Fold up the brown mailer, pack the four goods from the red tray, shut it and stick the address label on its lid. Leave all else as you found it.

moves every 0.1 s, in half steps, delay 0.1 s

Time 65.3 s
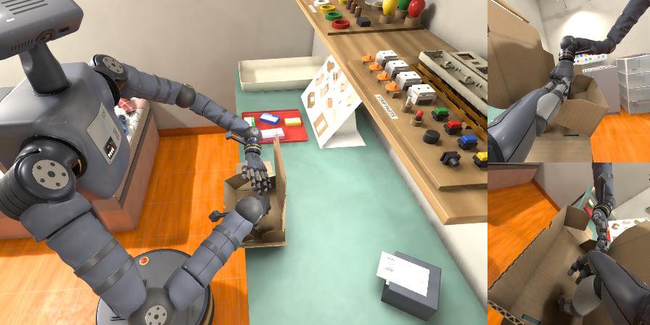C543 R504698392519598501499499600026t513519623i514577625m506544573r490541565l479539558e450656306 L494696426470573439462549578027t556396574i527356597m504352609r482355597l462373580e438646505

Ll497506507
Ri501505501 Ll497507507
R498514492t503492501m500500501 Lm500501500l496507507
R494484492496502502500t503491501i501507501l500500501 Ll496508508
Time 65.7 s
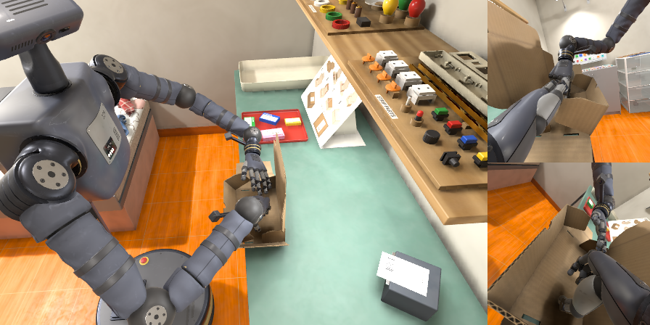C543 R504698392519598501499499600026t513519623i514577625m506544573r490541565l479539558e450656306 L494697426471574439463550579028t556396574i527356597m504349606r482355597l463375582e437647505

R482450497498506496500t502492501i501506501m500500501r500500501 Lm500497496l496509510
R468420499498510488500t500499500i500501500
R454424506497512486500t499500500 Ll495509509
R447440516497512484500t500501500 Ll495507507
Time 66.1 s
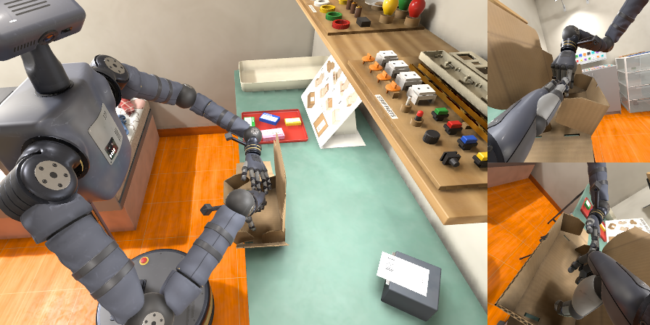C543 R500688390523597498503501600039t515510624i515584626m506544574r490541566l478539559e449654302 L495697426471574440464550579027t556396574i527356597m504351607r482355597l462378585e437647505

R437464530497514482500 Ll495506506
R427486543495516480500 Ll495506506
R422498551495518478500 Ll495506506
R422504553497518476500 Ll495505505
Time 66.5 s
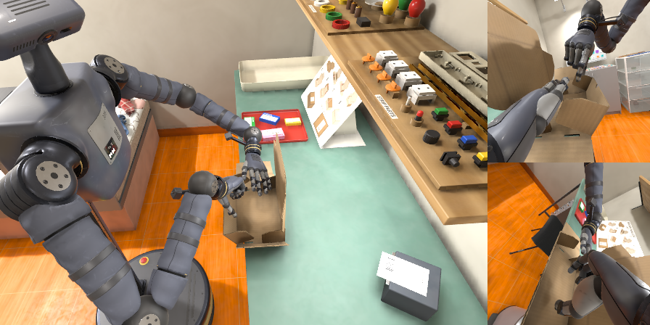C543 R485679396536593493514502599037t515511624i515583625m506544574r490541566l478539559e446658303 L495697426472574440464550579028t556396574i527356597m504350606r482355597l460378586e437646505

R436516552499514480500
R458532550497510486500
R484552547498506492500
R504566544
